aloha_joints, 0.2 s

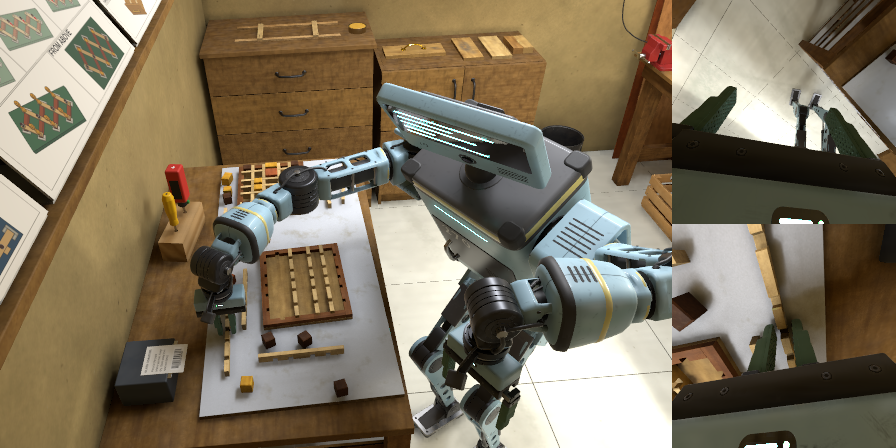R joints 118 19 -92 45 -89 88 -37, 684 -229 32, 0 0 -100, 89 -46 0, 20. L joints 0 133 39 99 127 -86 33, 477 337 251, 0 0 -100, 0 -100 0, 110. Torso joints 379. Base. Camera 956 653 1057, -44 -64 -63, -81 58 -3
[0.008, 2.322, 0.681, 1.727, 2.212, -1.509, 0.569, 1.00, 2.055, 0.337, -1.597, 0.779, -1.560, 1.529, -0.649, 0.19, 0.379, 0.000, 0.000, 0.000]

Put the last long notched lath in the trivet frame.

[0.007, 2.323, 0.681, 1.726, 2.212, -1.509, 0.569, 1.00, 2.052, 0.336, -1.598, 0.778, -1.561, 1.525, -0.650, 0.19, 0.379, 0.000, 0.000, 0.000]
